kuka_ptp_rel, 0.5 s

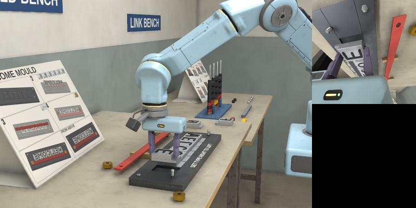R joints -64 55 -35 81 18 64 92, 494 421 68, 0 0 -100, 100 0 0, 51. Torso joints 524. Camera 148 1358 383, 34 -92 -19, -94 -34 0

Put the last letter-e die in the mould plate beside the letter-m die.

PTP_REL {A1 0.72, A2 2.67, A3 1.18, A4 -0.09, A5 2.35, A6 -3.03, A7 0.08}
GRIP(41.5)
